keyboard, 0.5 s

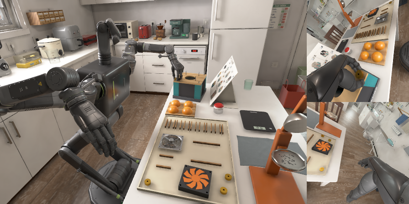R -185 384 468, 0 100 0, 78 0 -63, 96, tips 15 -12 123, 21 106 124, 4 106 125, -13 107 122, -28 104 102. L 146 535 1358, 0 100 0, -51 0 86, 30, tips 16 -23 125, 24 -68 126, 6 -68 126, -10 -43 57, -22 -41 51. Base. Camera 1452, -3 47 88, 100 6 0

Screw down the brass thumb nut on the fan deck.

L> d15 r2 s5 z2 thumb -1 0 0 middle 1 0 0 ring 0 1 6 little 1 1 4
